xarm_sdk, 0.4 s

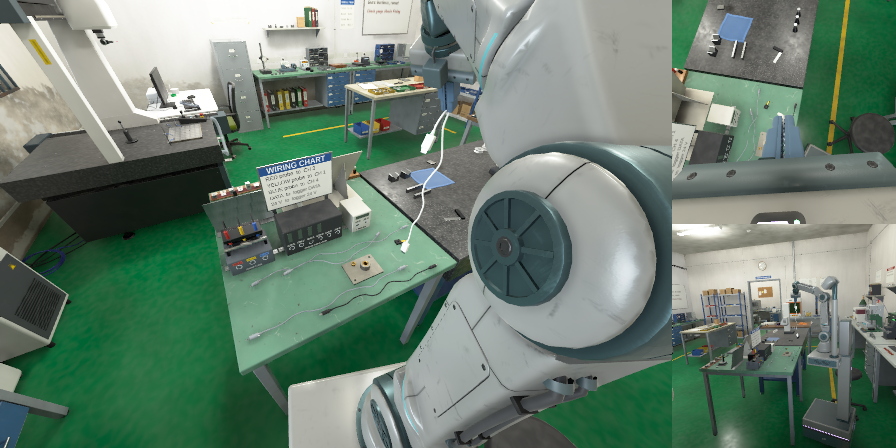R 448 -165 623, 31 -49 -82, -85 -53 0, 2. Base. Head -10 42. Camera 5 136 748, 73 -13 -67, -17 -98 0
arm.set_servo_cartesian([448.1, -164.8, 622.9, 179.9, -35.4, -57.8])
arm.set_gripper_position(14)
base.move(0.0, 0.0, 0.0)
head.move(-10.0, 42.0)

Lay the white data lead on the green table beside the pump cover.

arm.set_servo_cartesian([496.9, -231.9, 570.9, 179.9, -34.8, -62.4])
arm.set_gripper_position(0)
